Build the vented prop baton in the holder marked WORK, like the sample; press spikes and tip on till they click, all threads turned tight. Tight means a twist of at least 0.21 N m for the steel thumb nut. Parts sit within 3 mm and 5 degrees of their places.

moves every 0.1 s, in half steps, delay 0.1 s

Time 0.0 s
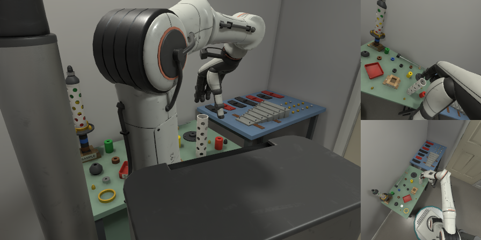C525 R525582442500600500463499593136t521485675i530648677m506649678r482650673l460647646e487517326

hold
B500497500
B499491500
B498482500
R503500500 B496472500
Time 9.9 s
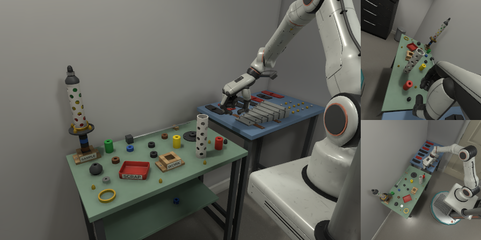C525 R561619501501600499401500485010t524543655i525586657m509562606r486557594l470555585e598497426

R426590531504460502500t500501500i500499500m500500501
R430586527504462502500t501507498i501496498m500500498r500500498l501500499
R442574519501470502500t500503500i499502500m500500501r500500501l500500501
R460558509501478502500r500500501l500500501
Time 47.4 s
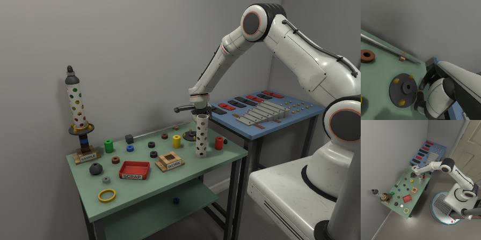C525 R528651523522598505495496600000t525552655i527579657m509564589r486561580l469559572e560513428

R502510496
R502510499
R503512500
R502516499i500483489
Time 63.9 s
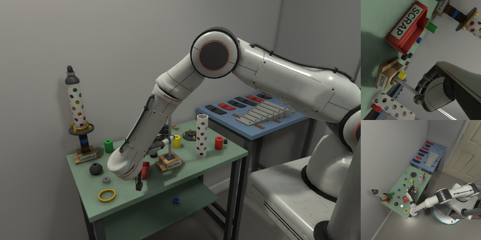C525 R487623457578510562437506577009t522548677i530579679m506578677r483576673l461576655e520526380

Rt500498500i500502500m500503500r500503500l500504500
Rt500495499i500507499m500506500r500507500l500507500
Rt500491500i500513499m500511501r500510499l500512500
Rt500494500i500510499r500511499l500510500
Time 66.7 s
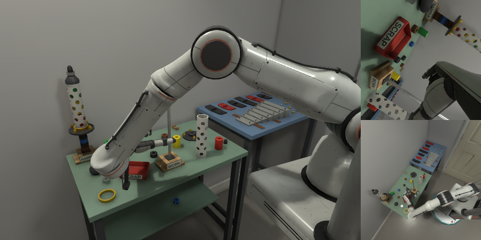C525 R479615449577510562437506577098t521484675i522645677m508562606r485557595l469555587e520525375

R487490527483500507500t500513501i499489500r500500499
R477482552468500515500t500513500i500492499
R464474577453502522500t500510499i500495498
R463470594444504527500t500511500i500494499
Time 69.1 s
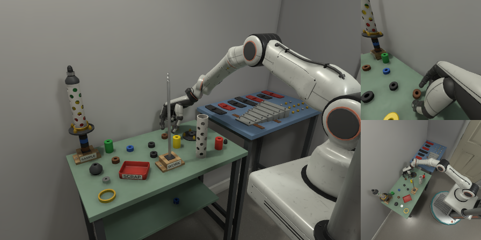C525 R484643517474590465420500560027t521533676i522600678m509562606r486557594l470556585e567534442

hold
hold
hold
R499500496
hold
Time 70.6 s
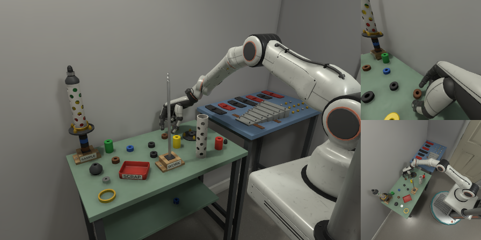C525 R484643517474590465420500560027t521533676i522600678m509562606r486557594l470556585e567534442

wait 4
R494506500
R487514501
R483526502
R484528503t500503500i500497500
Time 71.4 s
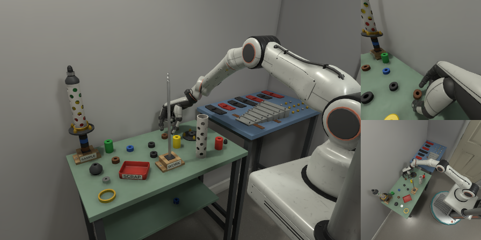C525 R483645517474590465420500560027t521533676i522600678m509562606r486557594l470556585e566537442

R491526502t500505500i500495500
R497520500
R502512499t500504500i500495500
Rt500503500i500495500
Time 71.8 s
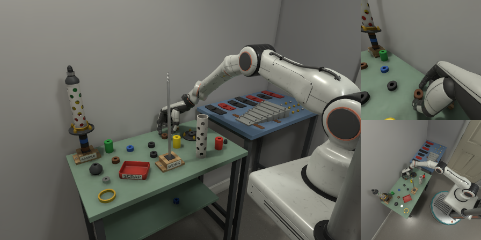C525 R480651518474590465420500560021t521537676i522596678m509561606r486557594l470556585e564543443

R503500500t500503500i500495500
Rt500503500i500494500
R502498499t500499500i500498499
Rt500505499i500494498m500500498r500500499l500500498
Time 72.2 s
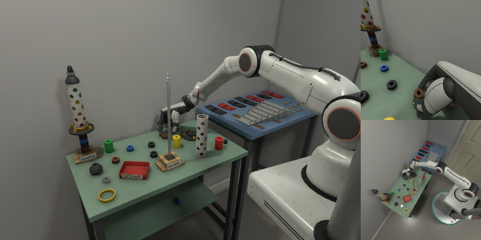C525 R480652518474590465420500560016t522539676i522592679m509561606r486557594l470556585e564543443

R502494499t501511497i501489496m500499495r500500496l501500496
R502478499t501516496i501487496
R503456497m500500495r500500496l501501496
R504436489500494500500i502487497m500500495r500500496l501501496
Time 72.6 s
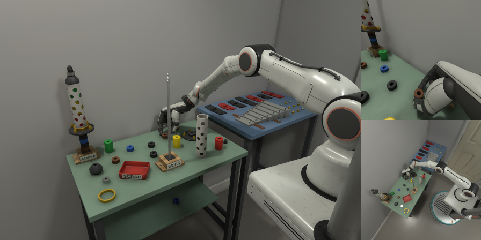C525 R480650518474590465420500560014t522540676i522590677m509561602r486557590l470556582e564542443

R504424478500488500500r500500496
R505408461500480500500m500500496r500501496l501501497
R506392447500472500500m500500496r500501496l500501497
R507380438499468498500
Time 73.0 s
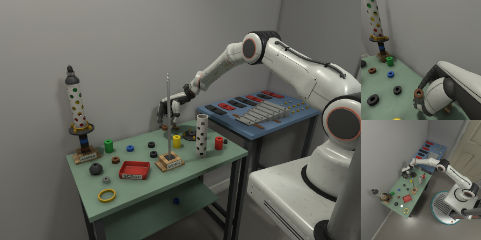C525 R481635513476590464416499554014t521540676i522590678m509561597r486557586l470557577e566530440

R505376439499468498500m500500496r499501496l500501497
R504376444497470500500
R504372446496470498500m500501497r499501497l500501498
R505372448496468498500
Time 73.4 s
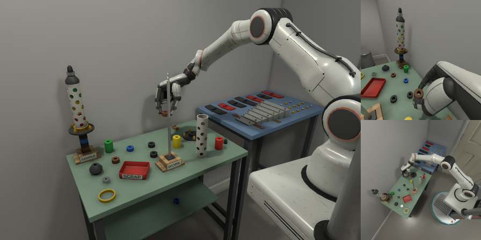C525 R482609501484591461406498535014t521540676i522590678m509561592r486558581l470558574e568514433

R505370451496468498500m500502498r500502499l500501499
R503374449496470498500
R504374444496472498500
R507378435497472500500r499502499
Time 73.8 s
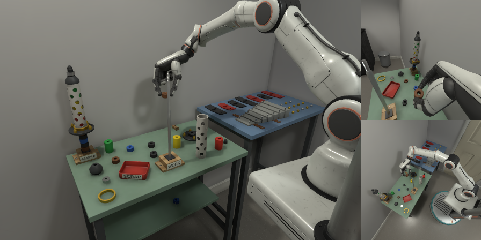C525 R484583490493591459401499513015t521540676i522590678m509563590r486560580l469559573e568506427

R510384427497472500500
R511394416496472498500
R512406410496472498500
R513426414497476497500
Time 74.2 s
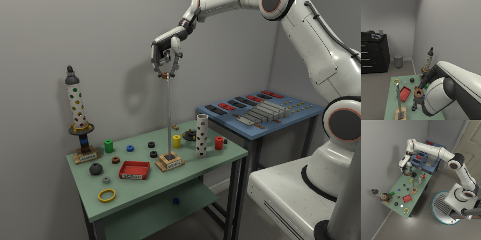C525 R486558475501591458400499494015t521540676i522590678m509564589r485561579l469560572e569498419

R513446427497480497500
R511474448496486498500
R506496468496490498500
R504504483
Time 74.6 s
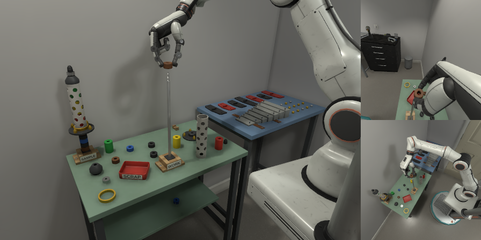C525 R488547460508591459402499480015t521540676i522590678m509564589r485561579l469560572e571490411

hold
hold
hold
hold
hold
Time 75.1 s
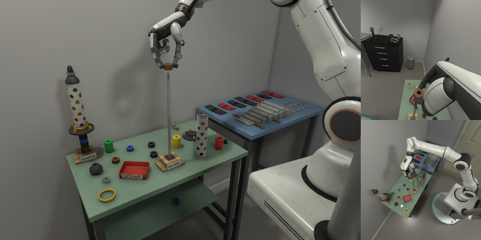C525 R488548458510590458403500478015t521540676i522590678m509564589r485561579l469560572e571490410

hold
R500514500
R498532501499500498500
R498546501
R500554500
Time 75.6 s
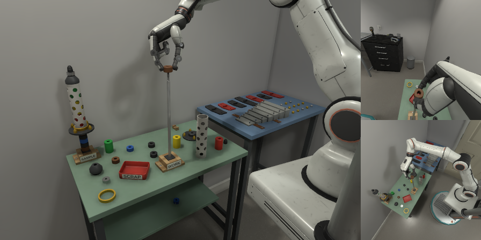C525 R488551458510590458403500478015t521540676i522590678m509564589r485561579l469560572e570491411

R502562499
R503568497
R504588499
R503608500
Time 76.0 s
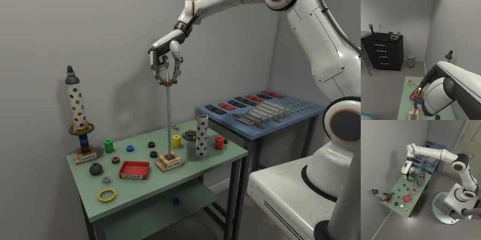C525 R488565458511590457403501478015t521540676i522590678m509564589r485561579l469560572e569493413

R503620500
R503618500
R504620499
R503620500
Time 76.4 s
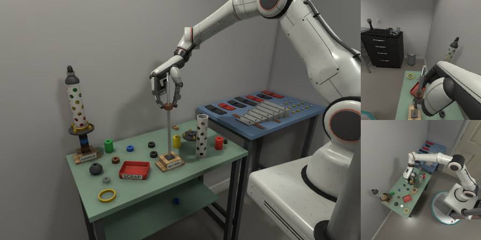C525 R488590459511590457403501477015t521540676i522590678m509564589r485561579l469560572e566498418

R503618500
R502620499
R502616499
R501606502
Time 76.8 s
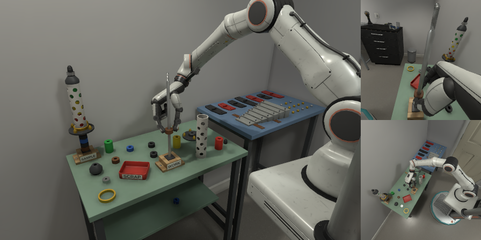C525 R488616459511589457403501478015t521540676i522590678m509564589r485561579l469560572e561508424

R501586502
R503570500
R503548500
R502528499t501510498i501490498
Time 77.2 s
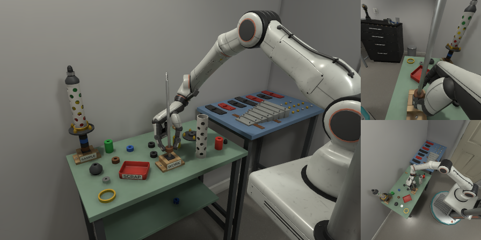C525 R488637459511589457403501478015t521540676i522590678m509564589r485561579l469560572e558519430

R500514500t500504499i500497499
R500506500t500499500i500501500
Rt500499500i500501500
R503498500t500499500i500502500
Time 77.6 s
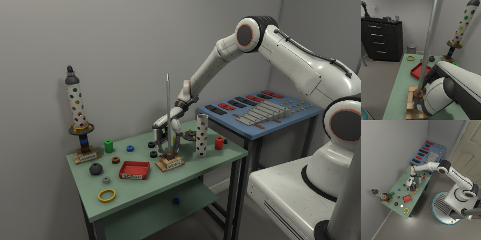C525 R488641459510590457402501478017t522539676i522591678m509564589r485561579l469560572e557521431

Rt500498500i500503500
Rt500494500i500507500m500499503r500499502l500499502
Ri500507500m500500503l500500504
Rt500497500m500498510r500497508l500498505
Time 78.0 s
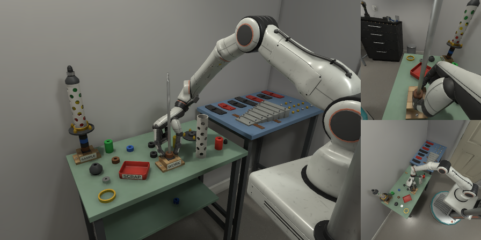C525 R488641459510590458402501478022t521536676i522595678m509563590r485561580l469559573e557521431

R501496502m500498511r500498505l501497508
R497490518m500499510r501496506
R490484538m500500503r501497505l501500504
R478484559500508500500m499501503l501500502
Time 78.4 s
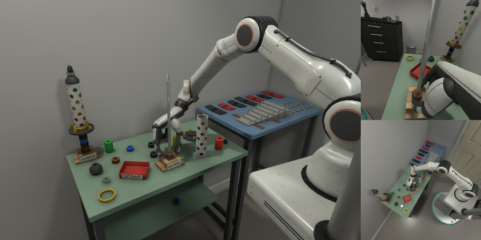C525 R487641461510590458402501478026t521533676i522600678m509561602r486557587l469556581e557522431

R464490569501516502500m499501503r500500503l501500502
R452502563501520502500
R449516548500522503500r500501502
R462524523501516502500l500499501
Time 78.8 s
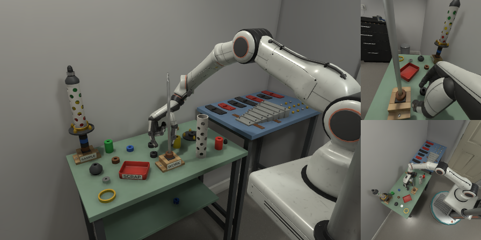C525 R479639474506590457401501487027t521533676i522600678m509562605r486556591l470556583e556532435

R477524504503508503500r500501502
R490514495503504503500
hold
hold
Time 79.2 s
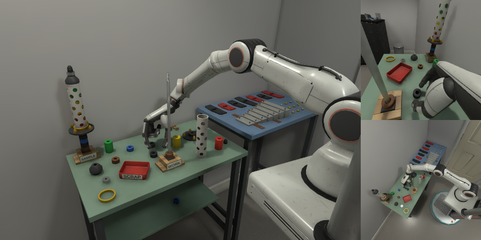C525 R473644477503590456400500494027t521533676i522600678m509562605r486557593l469555585e554538436

R503498500
hold
hold
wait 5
R491510492
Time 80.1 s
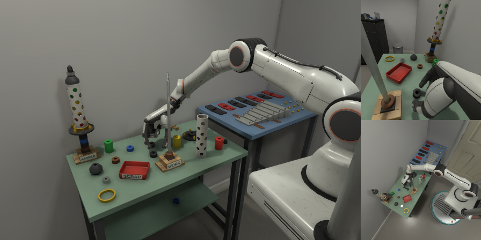C525 R473644477502590457400500495027t521533676i522600678m509562605r486557594l469555585e554537436

R481524485t500502500i499497500
R484534485t500504500i499495500
R491532492
R497520497t500503501i500494500
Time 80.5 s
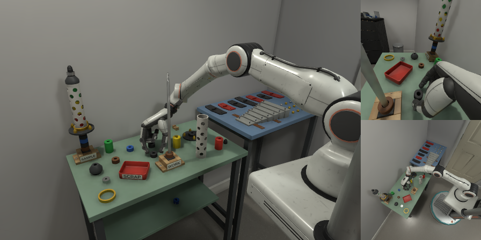C525 R470649475502590456400500495023t522536676i521598678m509562605r486557594l469555585e552541436

Rt500503501i500494500
R503498500t500504500i500494500
Rt500506500i500494500
Rt500502499i500498499
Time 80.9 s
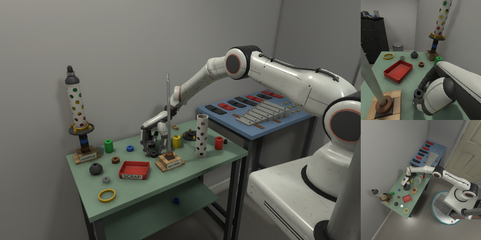C525 R469652475502590456400500495017t522539677i522592679m509562605r486557594l469555585e552543436

R502498499t500506498i501493498m500500499r499501499l501500499
R502496499t501512497i502488497m500500495r500500496l501501496
R502478499t501516496i502485496
R503454497t501516496m500500495r500500496l501501496
R505426496t501516496i502485496m500500496r500500496l501501496
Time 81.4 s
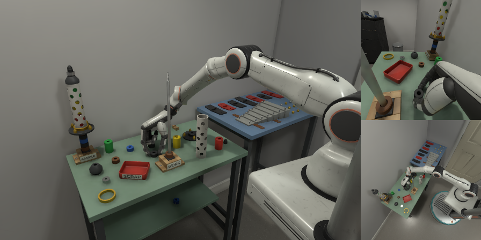C525 R469650475502590456400500495015t522540677i522590678m509562601r486557590l470556581e552542436

R509408495m500500496r500500496
R513388491m500500496r500501496l500501497
R516376488m500500496r500501496l500501497
R519366489m500500496r499501496l500501497
